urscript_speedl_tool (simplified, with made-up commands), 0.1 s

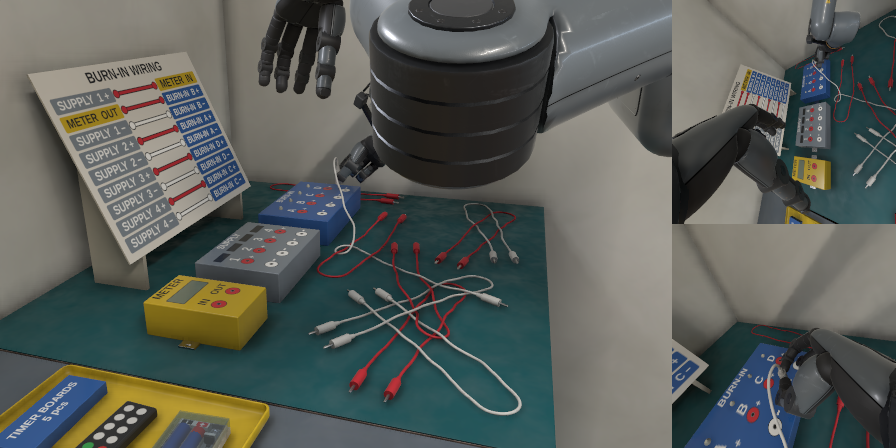R 3 334 1163, -71 71 3, 17 14 97, 0, tips 17 36 108, 25 57 109, 6 46 63, -14 43 56. L -36 91 725, -16 98 -14, 38 -7 -92, 96, tips 17 13 122, 29 -106 123, 6 -107 125, -18 -107 121. Base. Camera 424, 0 35 94, 100 0 0

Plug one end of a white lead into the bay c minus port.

right: speedl(in_tool([-0.025, -0.009, 0.016, 0.00, 0.00, 0.00]), a=5)
right: rq_move(254)
right: set_thumb([0.000, 0.000, 0.000])
right: set_index([0.000, 0.000, 0.000])
right: set_middle([0.000, 0.000, 0.000])
right: set_ring([0.000, 0.000, 0.000])
left: speedl(in_tool([0.000, 0.000, 0.000, 0.00, 0.00, 0.00]), a=5)
left: rq_move(0)
left: set_thumb([0.000, 0.000, 0.000])
left: set_index([0.000, 0.000, 0.000])
left: set_middle([0.000, 0.000, 0.000])
left: set_ring([0.000, 0.000, 0.000])
set_base([0.000, 0.000, 0.00])
